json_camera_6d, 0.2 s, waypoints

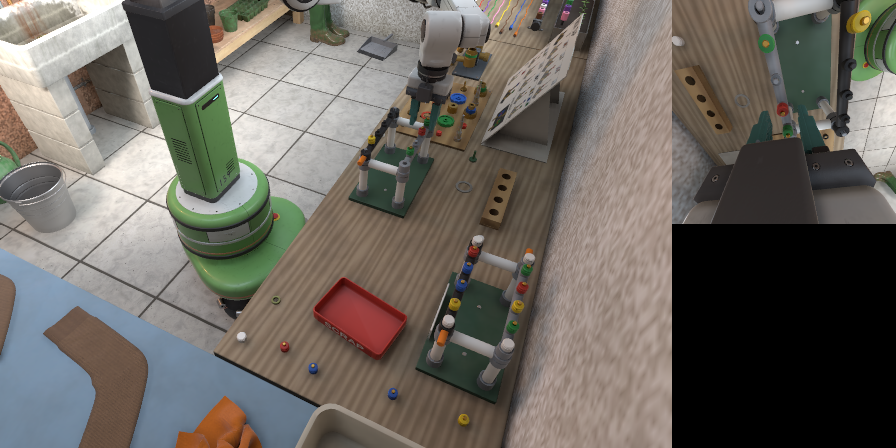R 215 -253 1104, -1 68 74, -90 -33 29, 39. Base. Camera 837, 1 -68 -74
{"arm": {"position": [0.215, -0.253, 1.104], "rotation": [-0.445, 0.655, -0.611, -0.896, -0.335, 0.293], "gripper": 0.039}, "base": [0.000, 0.000, 0.000]}

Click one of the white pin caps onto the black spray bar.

{"arm": {"position": [0.206, -0.291, 1.098], "rotation": [-0.522, 0.623, -0.582, -0.853, -0.392, 0.346], "gripper": 0.039}, "base": [0.000, 0.000, 0.000]}
